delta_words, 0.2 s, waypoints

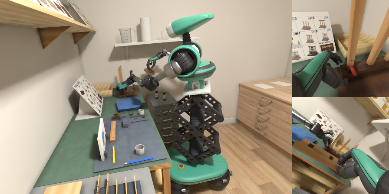R 20 315 1708, -31 95 -7, -93 -32 -17, 2, tips 15 39 123, 22 56 125, 8 57 125, -9 40 59, -20 38 54. L -274 478 1573, -19 80 57, 98 12 15, 56, tips 15 -11 124, 23 -82 125, 6 -83 125, -10 -40 66, -21 -39 60. Base. Camera 1315, -3 34 94, 100 8 0

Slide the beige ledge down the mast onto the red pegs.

R up 1 tipnear 1 close 2t503527487i498485493m499490496r500500500l500502500 L left 3 down 10 away 8 ccw 1 close 1t500500500i500500500m500500500r500500500l500500500 B500500500
